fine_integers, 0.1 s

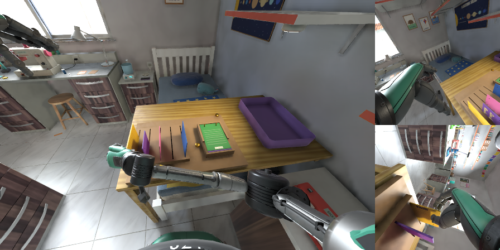R 401 228 131, 82 10 -56, -13 99 -2, 19, tips 15 30 124, 23 65 125, 6 65 125, -10 40 66, -22 39 59. L 491 387 455, 25 -42 -87, -95 6 -30, 96, tips 15 12 123, 21 -106 124, 4 -106 125, -13 -107 122, -28 -104 102. Base. Head -2 41. Camera 104 -2 555, 73 -2 -69, -3 -100 0
40150,22833,13055,-1529,21586,591,1932,1515,3049,12449,2335,6474,12528,642,6488,12496,-984,3977,6568,-2178,3929,5913,49088,38688,45492,19502,-22237,7530,9600,1504,1200,12308,2111,-10568,12423,397,-10622,12529,-1255,-10689,12155,-2814,-10439,10221,0,0,0,-298,7114

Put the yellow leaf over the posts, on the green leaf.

40523,22800,12789,-1539,21577,611,1186,1515,3445,12449,2336,5970,12529,642,6092,12496,-977,3987,6483,-2161,3921,5913,49066,38692,45496,19493,-22228,7544,9600,1503,1195,12310,2112,-10562,12425,397,-10616,12531,-1257,-10692,12153,-2814,-10437,10222,1,17,1,-293,7112
